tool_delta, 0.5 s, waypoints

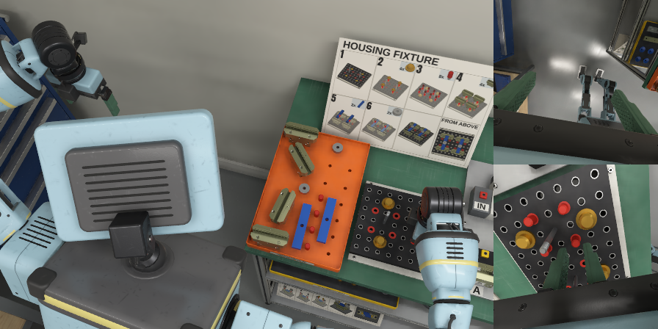R 335 1212 399, 0 100 0, -40 0 -92, 23. L -438 933 644, 0 100 0, 94 0 -35, 110. Base. Camera 1294, -7 89 45, 100 8 0

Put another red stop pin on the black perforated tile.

R434493452500500500500 L500500500 B500500500
